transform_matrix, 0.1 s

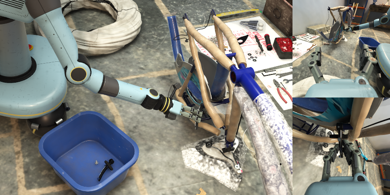R 703 -458 228, 86 -28 -42, 16 -64 75, 9. L 469 354 402, 39 -92 -7, -92 -40 7, 104. Camera 97 -1492 1495, 24 67 -70, 96 -29 5
right matrix: 0.481 0.159 0.862 0.703 0.714 -0.641 -0.280 -0.458 0.509 0.751 -0.422 0.228; gripper: 0.009
left matrix: 0.090 -0.916 0.391 0.469 -0.035 -0.395 -0.918 0.354 0.995 0.069 -0.067 0.402; gripper: 0.104

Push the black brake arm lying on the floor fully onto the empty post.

right matrix: 0.488 0.157 0.859 0.703 0.707 -0.648 -0.283 -0.458 0.512 0.746 -0.427 0.228; gripper: 0.000
left matrix: 0.090 -0.916 0.391 0.470 -0.035 -0.395 -0.918 0.355 0.995 0.069 -0.067 0.403
